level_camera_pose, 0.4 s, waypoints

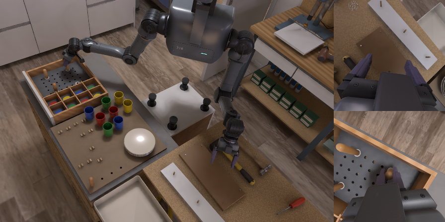R -536 1360 1440, -42 90 11, 25 -1 97, 21. L 418 1227 673, -12 87 -49, -97 0 22, 94. Camera 1443, 9 78 62, 99 -11 0
R366840610458590511525499597021 L604807418488587451403500522094

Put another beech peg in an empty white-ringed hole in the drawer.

R366840610458590511525500597000
